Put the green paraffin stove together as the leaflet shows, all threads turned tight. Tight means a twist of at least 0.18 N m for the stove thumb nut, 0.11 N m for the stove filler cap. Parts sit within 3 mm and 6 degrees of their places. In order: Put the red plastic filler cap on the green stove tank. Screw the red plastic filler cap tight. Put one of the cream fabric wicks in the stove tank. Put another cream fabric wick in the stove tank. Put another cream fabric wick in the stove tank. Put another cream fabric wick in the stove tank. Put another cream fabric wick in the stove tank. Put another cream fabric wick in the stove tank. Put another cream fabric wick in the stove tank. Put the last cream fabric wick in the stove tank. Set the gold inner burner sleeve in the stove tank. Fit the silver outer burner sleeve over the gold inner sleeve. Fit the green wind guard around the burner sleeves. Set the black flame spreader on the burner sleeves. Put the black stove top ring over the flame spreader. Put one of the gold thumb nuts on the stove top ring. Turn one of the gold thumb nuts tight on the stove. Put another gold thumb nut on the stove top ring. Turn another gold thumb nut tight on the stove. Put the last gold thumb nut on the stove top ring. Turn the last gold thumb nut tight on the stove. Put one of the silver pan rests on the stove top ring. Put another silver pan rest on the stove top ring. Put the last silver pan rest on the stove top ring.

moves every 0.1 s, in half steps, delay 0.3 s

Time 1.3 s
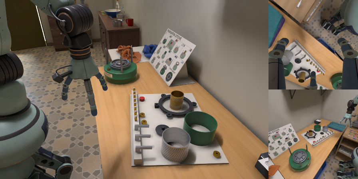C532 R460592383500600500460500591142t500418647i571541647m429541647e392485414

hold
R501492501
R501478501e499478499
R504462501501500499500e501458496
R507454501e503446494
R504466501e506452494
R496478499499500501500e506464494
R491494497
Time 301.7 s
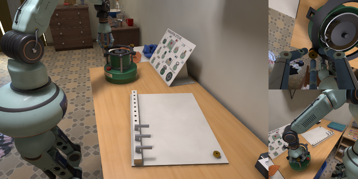C532 R452608561500600500531500405036t500474646i522513647m478513646e419499495

R500500500500390500500
R500500500500390500500
R500500500500388500500
R500500500500390500500
R500500500500388500500
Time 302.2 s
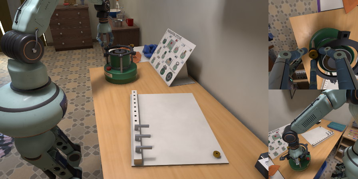C532 R452608561500600500595500469037t500473646i523513646m478513646e419499495

R500500500500390500500
R500500500500388500500
R500500500500390500500
R500500500500390500500
R500500500500388500500
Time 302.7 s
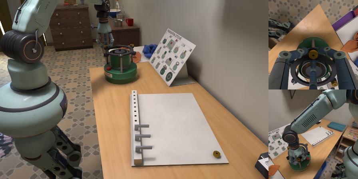C532 R452608561500600500567500575037t500473646i523513646m478513646e419499495

R500500500500390500500
R500500500500390500500
R500500500500390500500
R500500500501388499500
R500500500501390499500
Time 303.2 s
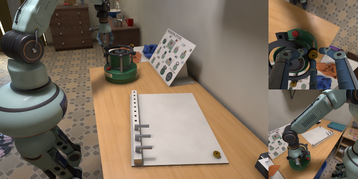C532 R452608561500600500479500598037t500473646i523513646m478513646e420499495

R500500500499390499500
R500500500499390499500
R500500500500390500500
R500500500500390500500
R500500500500390500500
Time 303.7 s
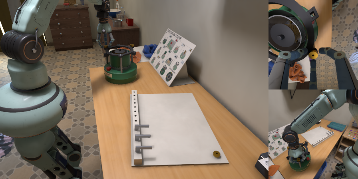C532 R452608561500600500402500521037t500473646i523513646m478513646e419499495

R500500500500388500500
R500500500500398500500
R500500500500436500500
R500500500500478500500
hold
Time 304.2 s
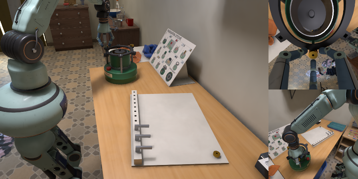C532 R452608561500600500425500434037t500473646i523513646m478513646e419499495

hold
Rt500504500i496498500m504498500
hold
Ri496498500
Rt500504500i496497500m504498500
Rm503498500
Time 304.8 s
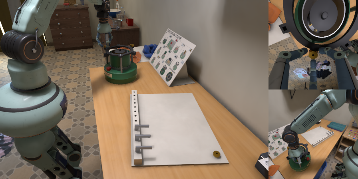C532 R452608561500600500439500421033t500475646i521512647m479512646e420499495

Rt500504500i497498500
Rt500503499i495497498m505497498
Rt500508496i487493493m512493493
Rt500514493i481489488m519489489
Rt500514493
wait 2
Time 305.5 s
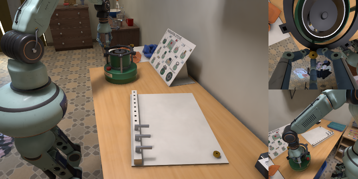C532 R452608561500600500439500421022t500481646i516509646m484509646e420499495

R500500500500506500500
R500500500500542500500
R500500500500582500500
R500500500500600500500
R500500500500604500500
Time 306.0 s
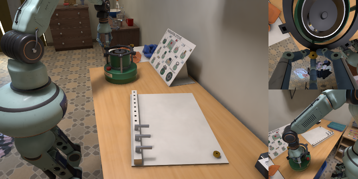C532 R452608561500600500434500425021t500481645i516509645m485509645e420499495

R501500499500602500500
R501500499500604500500
R501500499500606500500
R501500499500604500500
R500500497500602500500
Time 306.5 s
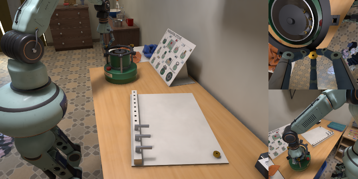C532 R452608561500600500400500498021t500481645i516508645m485510645e419499495

R499500499500604500500i481491490m516488490
R499500499500604500500
R500500497500604500500
R500500497501604501500
R500500497501604501500
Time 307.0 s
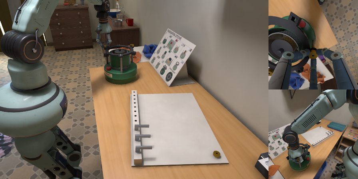C532 R452608561500600500451500587020t500481645i516509645m485510645e419499495

R499500499499606501500
R499500499499604501500
R499500499500602500500
R499500499500604500500
R499500499500602500500
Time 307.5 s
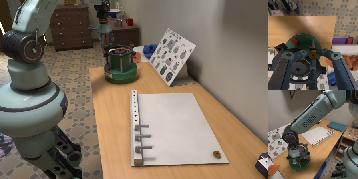C532 R452608561500600500545500589020t500482645i516509646m485509645e420499495

R499500499500602500500
R499500499500604500500
R499500499500606500500
R499500499501606501500
R500500500501604501500
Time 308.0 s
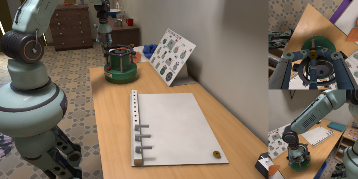C532 R452608561500600500599500513020t500482645i516509646m485509645e419499495

R500500500500602500500
R500500500500602500500
R500500500500602500500
R500500500500604500500
R500500500500602500500
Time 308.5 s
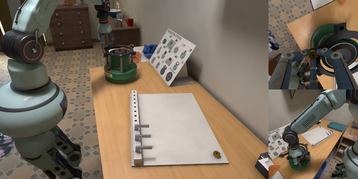C532 R452608561500600500573500431020t500481645i516509646m485509645e420499495

R500500500500598500500
R500500500500560500500
R500500500500522500500
hold
hold
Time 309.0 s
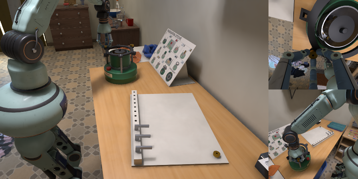C532 R452608561500600500481500402020t500481645i516509646m485509645e420499495

Rt500510496i486493493m513491493
R500498500t500503499i495498498m504497498
Rt500499500i501500500m499500500
Rt500497500i503502500m497502500
Rt500496500i503502500m496502500
hold
Ri503502500m497502500
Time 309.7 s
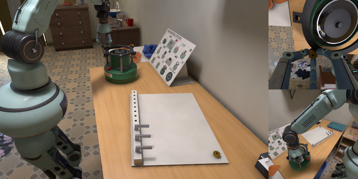C532 R452608561500600500477500403024t500480646i517509646m483510646e419499495

Rt500498500i503502500m497501500
R500500500500492500500
R500500500500454500500t500498501m498501501
R500500500500416500500
R500500500500396500500
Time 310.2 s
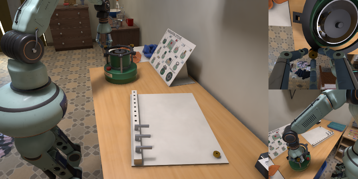C532 R452608561500600500479500402034t500475646i522512646m478512646e419499495

R500500500500394500500
R500500500500392500500
R500500500500392500500
R500500500500392500500
R500500500500394500500
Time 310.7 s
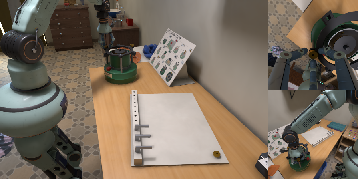C532 R452608561500600500564500424036t500474647i522513646m477513647e419499495

R500500500500394500500
R500500500500394500500
R500500500500394500500
R500500500500392500500
R500500500500394500500
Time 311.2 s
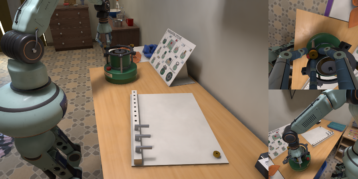C532 R452608561500600500599500514036t500474647i522513646m477513647e419499495

R500500500500392500500
R500500500500392500500
R500500500500394500500
R500500500499392499500
R500500500499392499500
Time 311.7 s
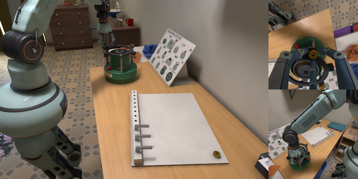C532 R452608561500600500541500591036t500474647i522513646m477513647e420499495

R500500500500392500500
R500500500500394500500
R500500500500394500500
R500500500500392500500
R500500500500394500500
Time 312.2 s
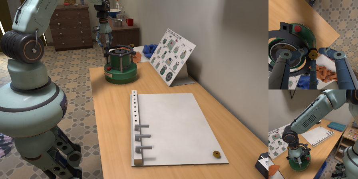C532 R452608561500600500444500583036t500474647i522513646m477513647e419499495

R500500500500400500500
R500500500500438500500
hold
hold
hold
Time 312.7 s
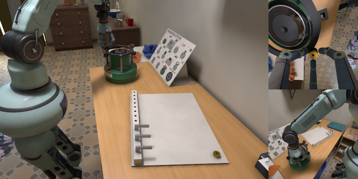C532 R452608561500600500401500510036t500474647i522513646m477513647e420499495

Rt500505500i496498501m505497500
hold
Rt500505500i496498500
Rt500502499m502499499
Rt500506498i493496497m507496497
Rt500512495i486492493m514492493
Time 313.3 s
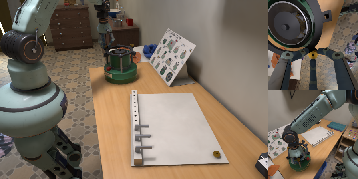C532 R452608561500600500400500509027t500479647i519511647m482511647e420499495

Rt500517492i480488488m520488488
Ri481489489m519489489
Rt500515493
R500500500
R500500500500522500500
R500500500500562500500
